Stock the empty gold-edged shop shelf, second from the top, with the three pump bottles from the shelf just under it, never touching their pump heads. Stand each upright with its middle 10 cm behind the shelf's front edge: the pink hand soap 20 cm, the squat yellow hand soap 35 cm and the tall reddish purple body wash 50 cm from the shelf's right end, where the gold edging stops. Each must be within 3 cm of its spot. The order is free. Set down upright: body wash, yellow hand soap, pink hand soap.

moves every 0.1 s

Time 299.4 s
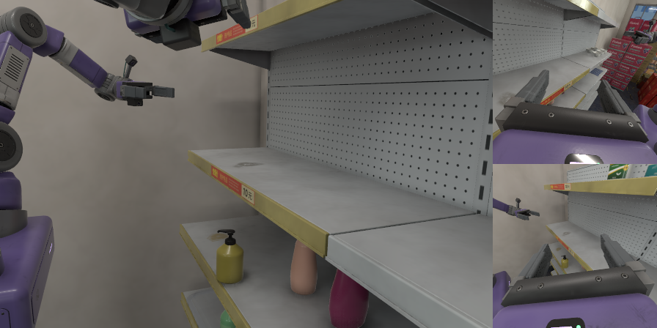C510 R487476380521507598596479481094e404454340 L439498518582507443442502418094e359461493

hold
R500502500 L500502500
R500509500e500509500 L500509500e500509500
R500517500e500518500 L500517500e500518500
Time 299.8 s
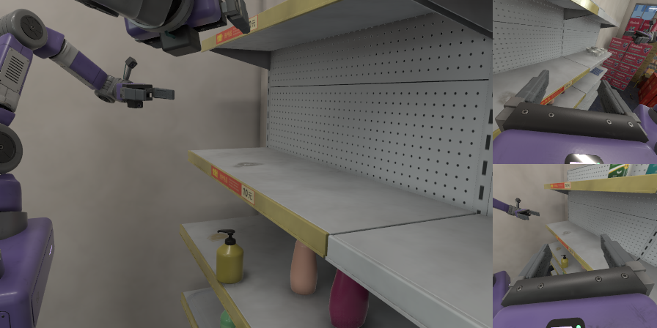C510 R487479380521507598596479481094e405455340 L439500518582507443442502418094e359462493

R500524500e500523500 L500524500e500523500
R500526500e501522500 L500527500e501523502
R500526500e502521500 L500526500e501522502
R500521500e501521500 L500521500e500521500
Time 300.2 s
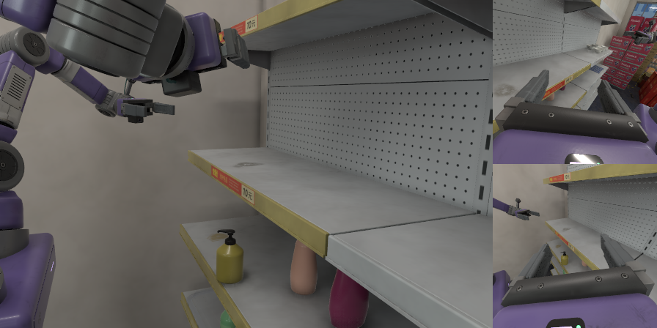C510 R487490380521507598596480481094e405465340 L439511518582507442442502418094e359472494

R500520500e500521500 L500519500e500521499
R500520500e500521500 L500520500e500521500
R500519500e500521500 L500519500e499520500
R500514500e498520500 L500514500e499519498
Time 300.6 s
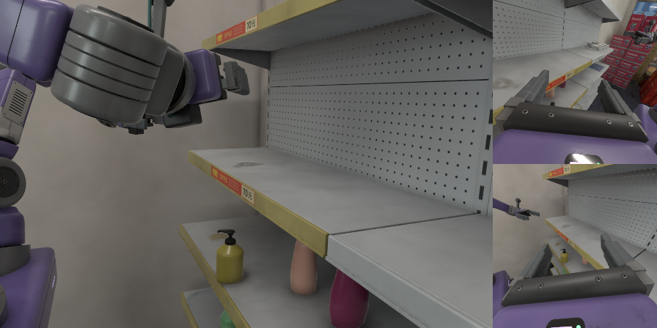C510 R487498380521507598596480481094e405474340 L439520519582507443442502418094e359481493

hold
hold
hold
hold
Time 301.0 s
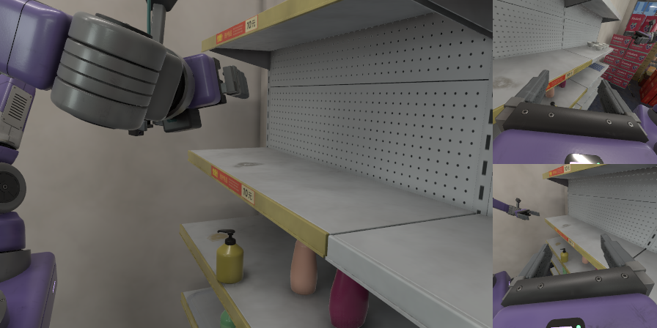C510 R487499380521507598596479481094e404476340 L439520518581507442442502418094e359484493

hold
L501511501499499503500
L503523501499498507500
L505536502499498511500
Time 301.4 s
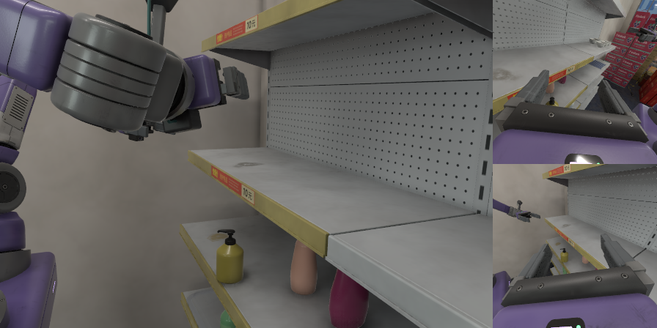C510 R487499380521507598596479481094e404476340 L440526519582512444444498417094e359484494

L506545503498497514500
L507552503498496517500
L506556502499496518500
L504558501500497518500
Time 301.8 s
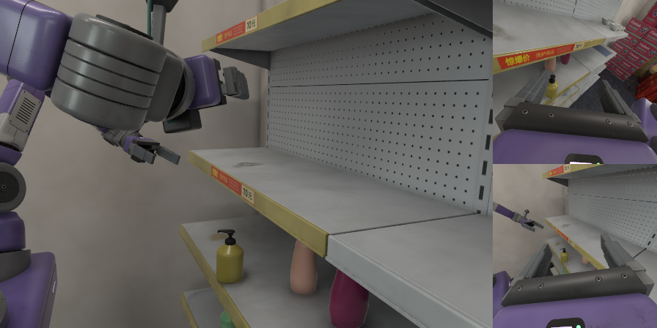C510 R487499380521507598596479481094e404476340 L442549520579530447450482415094e363487498

L502559500501497518500
L501558499501497518500
L499557498502497518500
L496554497503497519500
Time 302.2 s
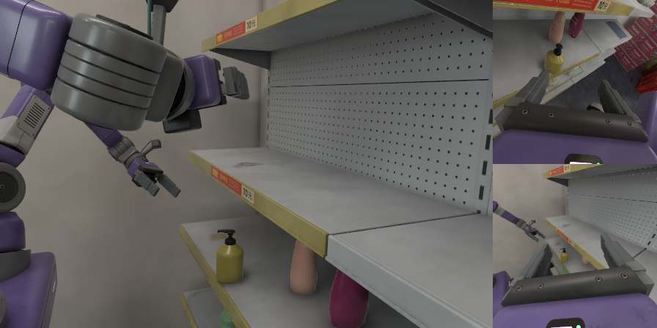C510 R487499380521507598596479481094e404476340 L442574519571551451460472413094e368492503

L494549495505497519500
L492541494507498518500
L491535492508499517500
L492529490511498516500
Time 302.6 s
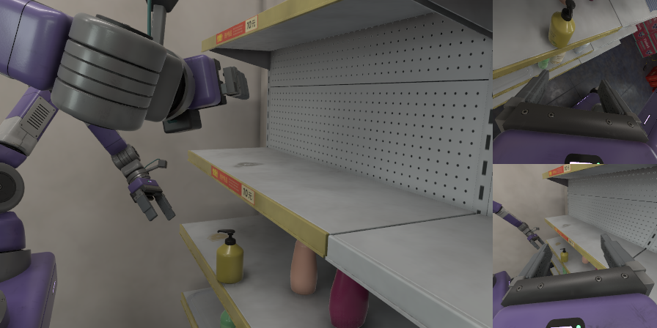C510 R487499380521507598596479481094e404476340 L439591516556572459470472409094e373493503

L495526487513498513500
L501524485516498508500
L507523484517497503500
L511516487513497498500
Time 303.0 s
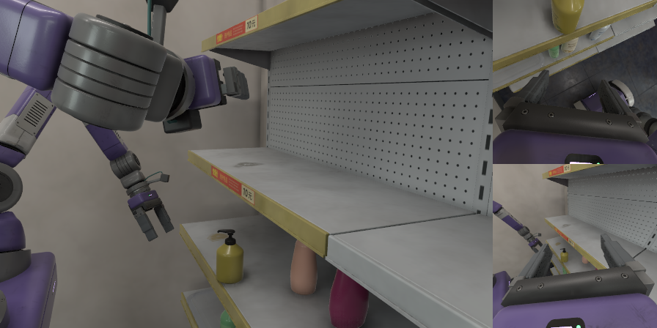C510 R487499380521507598596479481094e404476340 L440601510550584479476490403094e375490499

L512511490509497495500
L512508493506497494500
L512508493506497494500
L509507492504498496500e489513516
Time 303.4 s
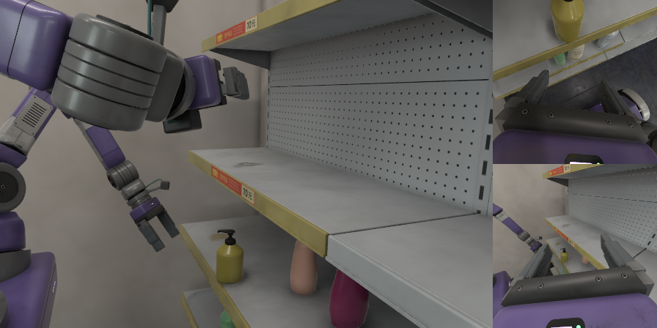C510 R487499380521507598596480481094e404476340 L445605506557581489480502402094e371494504

L506505492501498497500e503505504
L508502496502498495500
L508502498503497495500
L507502499503497496500
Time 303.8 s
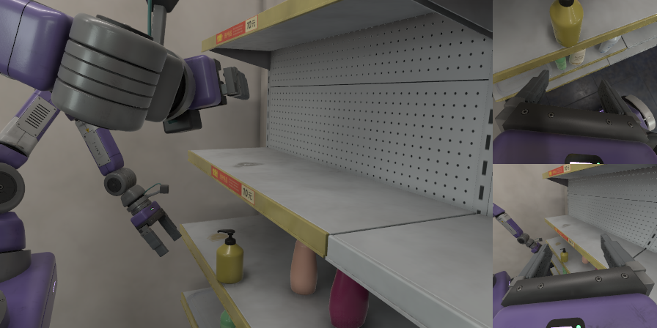C510 R487499380521507598596479481094e404477340 L448606504562578494483505402094e375494504

L507502499503498496500
L508503498502498496500
L508503497502497495500
L513505494502495491500
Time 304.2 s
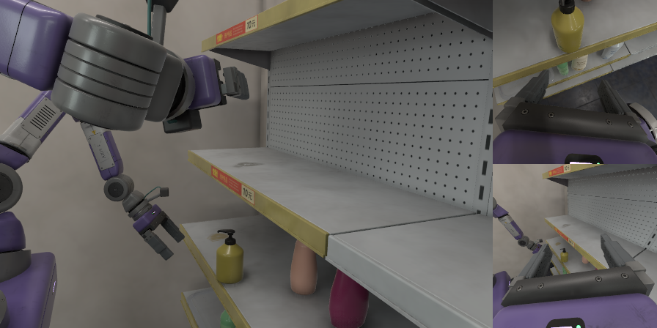C510 R487499380521507598596479481094e404477340 L452607503568573499488510401094e382495502

L519507492503493486500
L521508493503491484500
L519507495503490484500
L517505495502490484500
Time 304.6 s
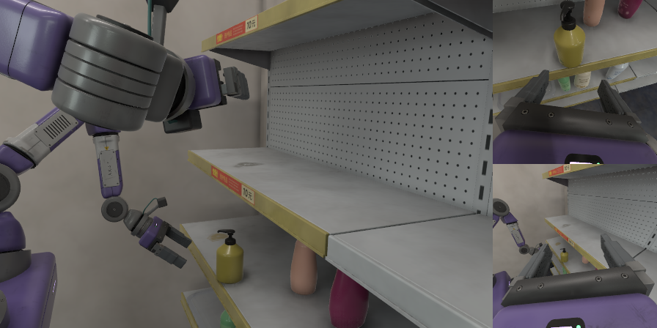C510 R487499380521507598596479481094e404477340 L460610500582556511503515401094e394503503

L515505496501490483500
L513505497499490483500
L510504499498490483500
L508503500498489484500e513540512
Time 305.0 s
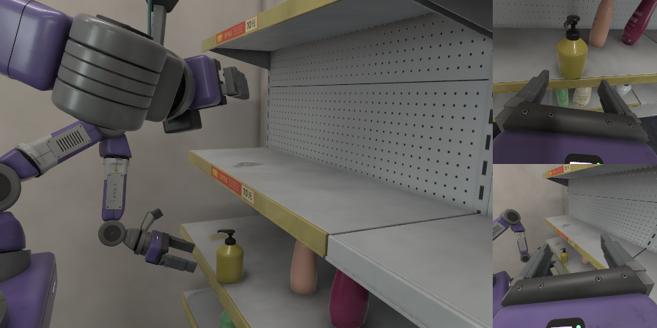C510 R487499380521507598596479481094e404477340 L465612499590536524521510403094e404518507

L506503501498489484500
L505503501498491486500
L504503501498492488500
L503502500498494491500
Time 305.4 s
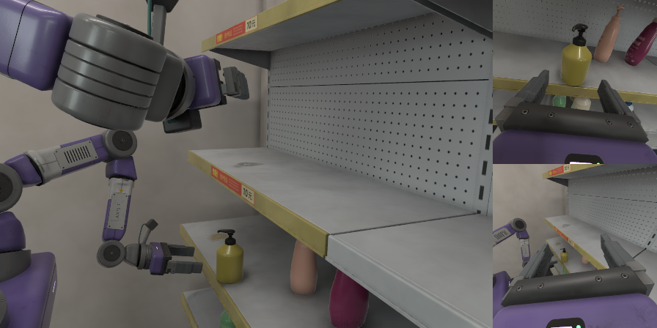C510 R487499380521507598596479481094e404477340 L467614500592519535535502406094e408534511

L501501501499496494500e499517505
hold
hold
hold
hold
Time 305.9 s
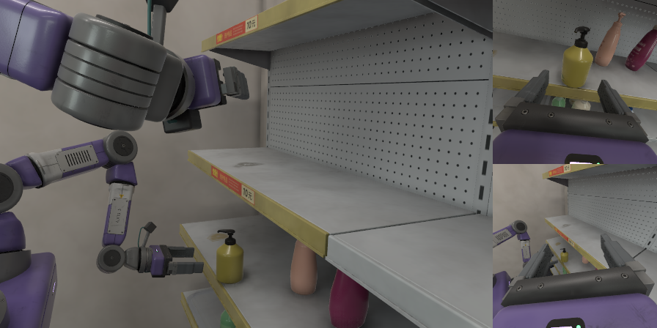C510 R487499380521507598596479481094e404477340 L467614500591516537538500407094e408538512

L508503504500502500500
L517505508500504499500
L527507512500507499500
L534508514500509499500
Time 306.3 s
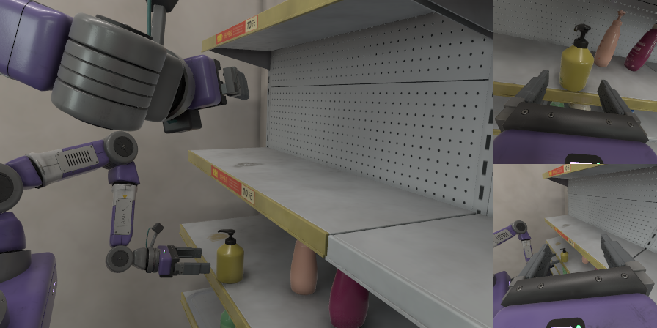C510 R487499380521507598596479481094e404477340 L474616503594515532532500405094e408538512

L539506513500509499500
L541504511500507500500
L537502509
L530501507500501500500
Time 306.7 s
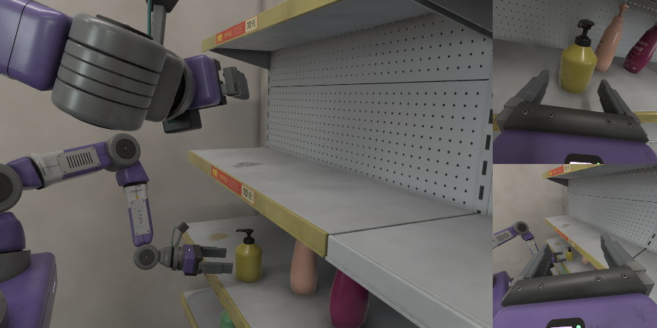C510 R487499380521507598596479481094e404477340 L490618508596514523523500403094e411540510

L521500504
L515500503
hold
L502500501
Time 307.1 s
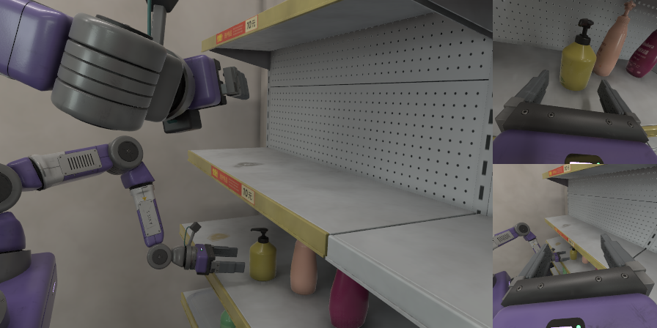C510 R487499380521507598596479481094e404477340 L497618510596514522523500403094e413541508

L500500500
hold
L501500499
L509500499500498500500
L520499500500495500500
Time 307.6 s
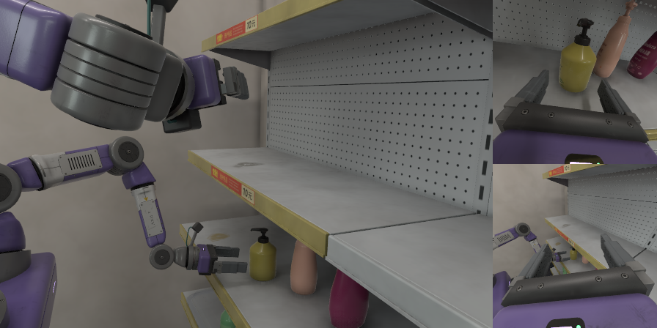C510 R487499380521507598596479481094e404477340 L500618509596514524525500403094e414541508

L532500504500493500500
L539500509500493500500
L538501511500495500500
L533500511
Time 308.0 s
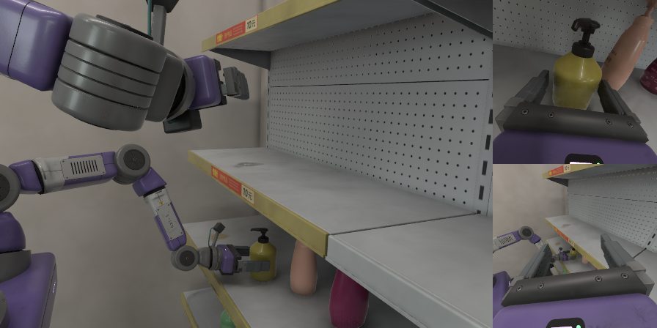C510 R487499380521507598596479481094e404477340 L515618513594514532533500405094e420546502

L524500508
L516500506
L508501503
hold
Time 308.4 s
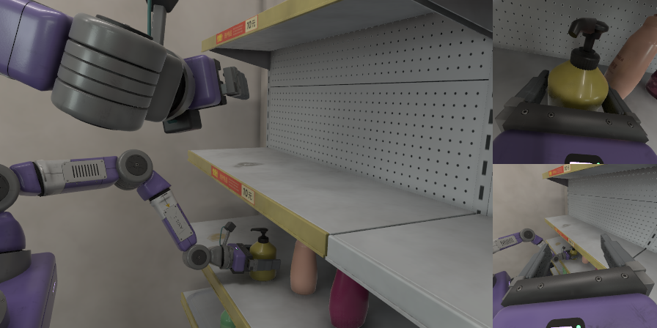C510 R487499380521507598596479481094e404477340 L521618515594514532533500405094e422550500

hold
hold
L500500500500500500493
hold
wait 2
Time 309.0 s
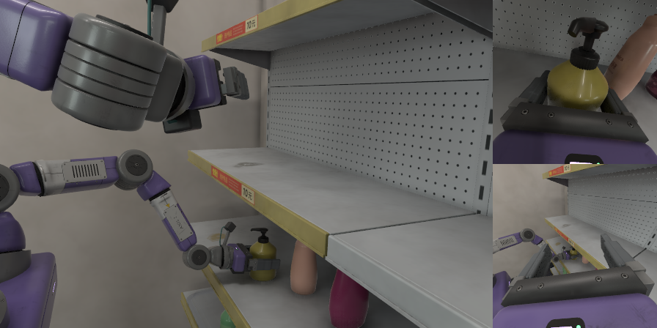C510 R487499380521507598596479481094e404477340 L521618515594514532533500405087e422550500

L500500500500500500493
hold
L500500500500500500493
hold
L500498500
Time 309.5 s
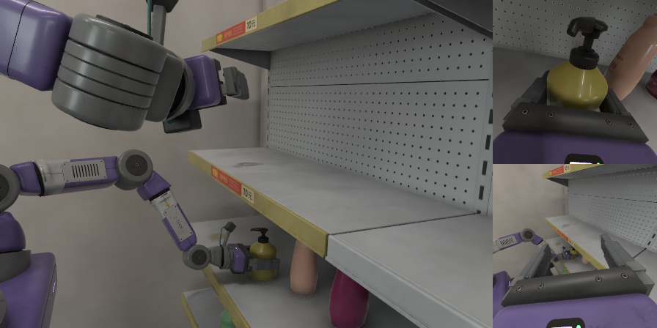C510 R487499380521507598596479481094e404477340 L521618515594514532533500405083e422550500

L500494500500500500504
L500492500
L500490500
L500493500e496496504
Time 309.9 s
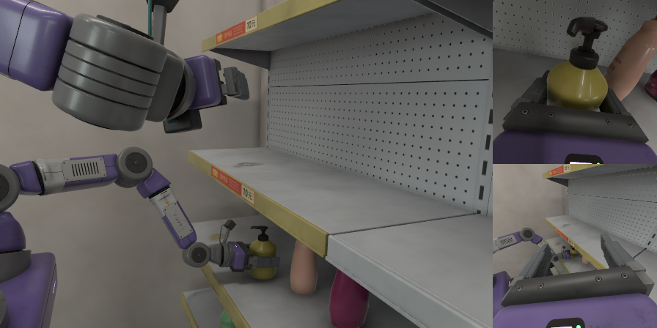C510 R487499380521507598596480481094e404477340 L521616515594514532533500405083e422548500

L500495500
L500498501
hold
hold
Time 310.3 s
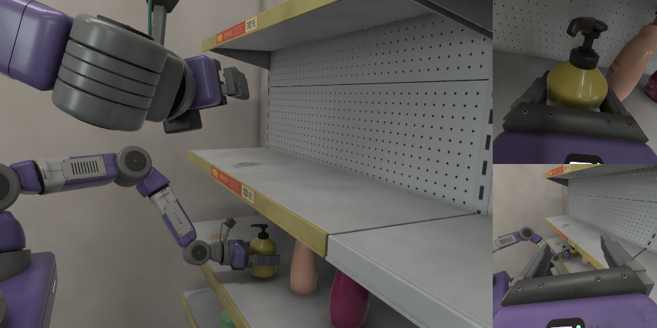C510 R487499380521507598596480481094e404476340 L521615515594514532533500405083e421547501

hold
hold
L491498496
L481497493500501500500
L469497489500502500500
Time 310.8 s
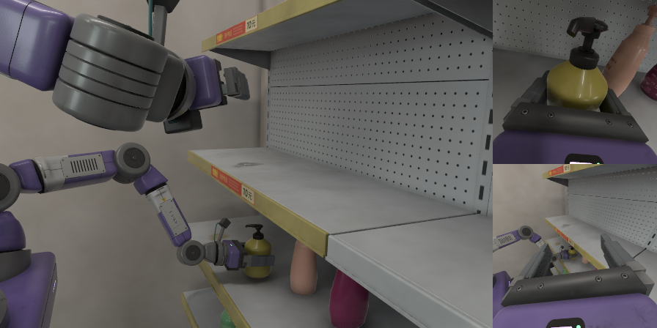C510 R487499380521507598596480481094e404476340 L516615513594514532532500405083e420545502

L462495486500504500500
L455494483500506500500
L452491481500507500500
L455481479500508500500
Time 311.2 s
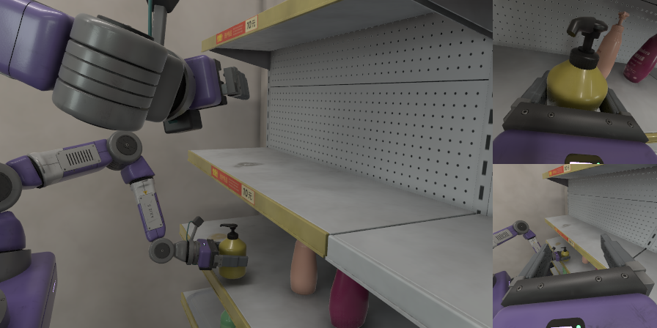C510 R487499380521507598596479481094e404476340 L497612506596514523524499403083e413537508

L462469478500508500500
L473458480501507500500
L482452481501506500500
L492447483
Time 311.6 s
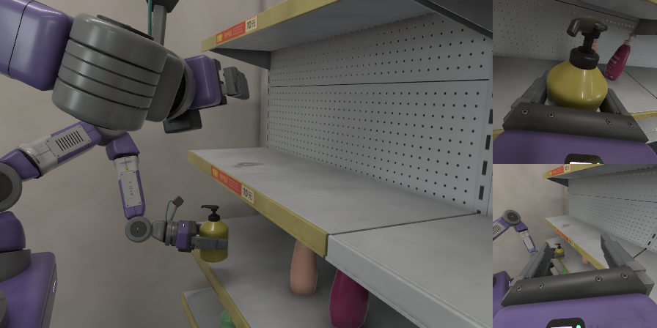C510 R487499380521507598596479481094e404476340 L486594498598515515515500401083e404520509

L497445485
L502444487
L503447488
L503457491
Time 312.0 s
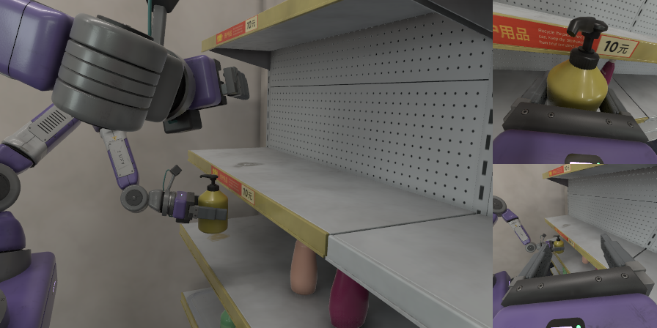C510 R487499380521507598596480481094e404476340 L487572492598514514514500401083e395501501

L503468494
L503475495e493478478
L502476495e500473463
L502473494e502471453
